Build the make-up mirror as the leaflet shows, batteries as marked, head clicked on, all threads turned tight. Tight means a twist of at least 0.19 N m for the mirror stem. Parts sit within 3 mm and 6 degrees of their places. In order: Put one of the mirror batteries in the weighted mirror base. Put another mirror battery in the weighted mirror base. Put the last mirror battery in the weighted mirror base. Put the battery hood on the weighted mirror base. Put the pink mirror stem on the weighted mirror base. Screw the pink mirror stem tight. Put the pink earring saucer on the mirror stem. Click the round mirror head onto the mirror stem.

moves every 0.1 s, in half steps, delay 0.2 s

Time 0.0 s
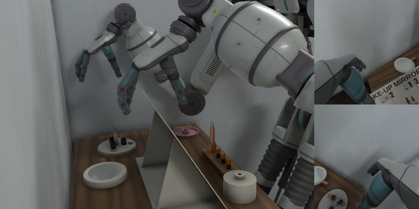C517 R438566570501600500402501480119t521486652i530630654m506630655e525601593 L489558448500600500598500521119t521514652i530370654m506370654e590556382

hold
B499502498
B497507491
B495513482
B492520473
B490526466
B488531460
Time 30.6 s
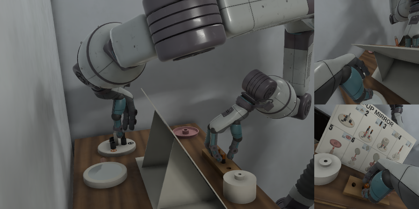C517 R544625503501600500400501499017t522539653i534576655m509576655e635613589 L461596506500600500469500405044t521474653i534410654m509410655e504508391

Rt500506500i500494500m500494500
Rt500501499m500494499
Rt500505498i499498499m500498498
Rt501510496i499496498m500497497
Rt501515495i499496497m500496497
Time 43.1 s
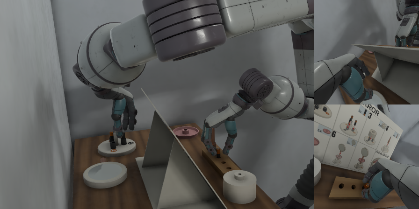C517 R542624513501600500402501520018t521539653i533577654m509577654e650613576 L461596506500600501469500405044t521474653i534410654m509410655e504508390

Rt500504500i500496500m500495500
Rt500504500i500496500m500495500
Rt500499500i500495500m500495500
Rt500503499i500499499m500499499
R500502500t501508497i499498498m500498498
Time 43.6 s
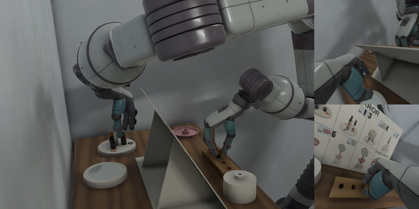C517 R542624513501600500402501520007t521544653i534572655m509570655e650613576 L461596506500600501469500405044t521474653i534410654m509410655e504508390

Rt501513496i499497498m500497497
hold
Ri499495498
Rt501509497i499494498
hold
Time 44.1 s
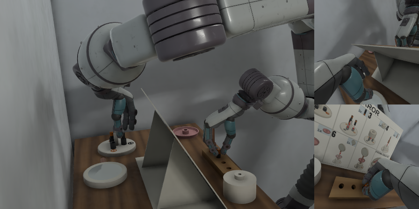C517 R542625513501600500402501520003t522547652i534572654m509568654e650613576 L461596506500600501469500405044t521474653i534410654m509410655e504508390

hold
R500478500e487504496
R498454500e476508488
R486436502511498506500e457512483
R472426504525494514500e434514482
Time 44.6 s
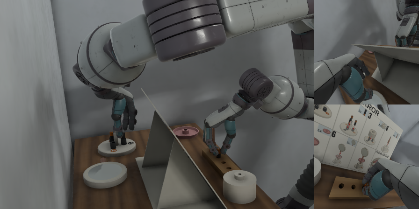C517 R542623513501600499402501520003t522547652i534572654m509568653e650613576 L461596506500600500469500405044t521474653i534410654m509410655e504508390

R452414505538492522500e402518481
R437404510548492525500e380516482
R427400513553492526500e366510487
R424402516553492526500e366500495
R422410518550492522500e371494504
